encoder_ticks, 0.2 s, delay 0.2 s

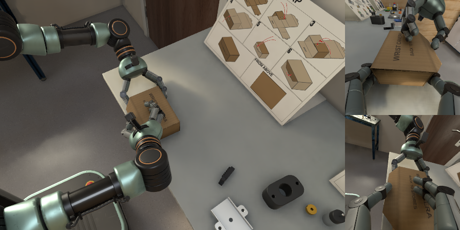R joints -5 -5 90 58 -76 -23, 433 -7 871, 20 86 -47, 93 -2 37, 44, tips 0 -31 145, 12 30 147, -12 31 147. L joints 15 3 58 65 -83 -16, 478 56 825, 1 -88 -47, -100 -1 -1, 88, tips 0 52 145, 12 -53 146, -12 -53 147. Torso joints 809. Base. Camera 340 -396 1500, 23 47 -85, 89 -46 -1
1994,1994,3069,2708,1180,1787,44,0,-31,145,12,30,147,-12,31,147,2217,2079,2712,2791,1105,1869,88,0,52,145,12,-53,146,-12,-53,147,809,0,0,2048

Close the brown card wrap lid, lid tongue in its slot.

1956,1994,3059,2764,1272,1582,45,0,-32,146,12,30,146,-12,30,147,2218,2079,2712,2792,1103,1871,74,0,38,145,12,-45,147,-12,-38,148,809,0,0,2048
